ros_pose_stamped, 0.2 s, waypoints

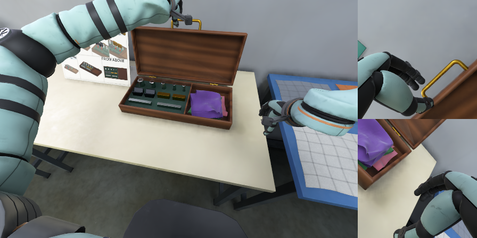R 445 -190 142, 1 0 -100, 100 0 1, 60, tips 13 3 105, 18 75 105, 3 75 105. L 704 138 329, 57 -1 -82, -82 1 -57, 23, tips 12 -21 105, 18 -57 105, 3 -57 105. Base. Head 11 46. Camera 140 16 515, 58 14 -80, 20 -98 -3
right_pose: {position: {x: 0.4449, y: -0.1898, z: 0.1417}, orientation: {x: 0.707, y: 0.707, z: 0.003, w: 0.001}}
right_gripper: {position: 0.0598}
right_thumb: {thumb_x: 0.0125, thumb_y: 0.0029, thumb_z: 0.1047}
right_index: {index_x: 0.0176, index_y: 0.0754, index_z: 0.1052}
right_middle: {middle_x: 0.0032, middle_y: 0.0752, middle_z: 0.1050}
left_pose: {position: {x: 0.7040, y: 0.1381, z: 0.3286}, orientation: {x: -0.669, y: 0.681, z: -0.213, w: 0.208}}
left_gripper: {position: 0.0234}
left_thumb: {thumb_x: 0.0123, thumb_y: -0.0214, thumb_z: 0.1045}
left_index: {index_x: 0.0178, index_y: -0.0575, index_z: 0.1054}
left_middle: {middle_x: 0.0033, middle_y: -0.0573, middle_z: 0.1051}
base: {forward: 0.0000, left: 0.0000, turn_left: 0.000}
head: {pan: 0.201, tilt: 0.800}

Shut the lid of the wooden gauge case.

right_gripper: {position: 0.0595}
right_thumb: {thumb_x: 0.0126, thumb_y: 0.0034, thumb_z: 0.1046}
right_index: {index_x: 0.0175, index_y: 0.0754, index_z: 0.1051}
right_middle: {middle_x: 0.0032, middle_y: 0.0754, middle_z: 0.1050}
left_pose: {position: {x: 0.7315, y: 0.1387, z: 0.3375}, orientation: {x: -0.666, y: 0.677, z: -0.225, w: 0.219}}
left_thumb: {thumb_x: 0.0124, thumb_y: -0.0215, thumb_z: 0.1044}
left_index: {index_x: 0.0178, index_y: -0.0577, index_z: 0.1052}
left_middle: {middle_x: 0.0034, middle_y: -0.0574, middle_z: 0.1052}
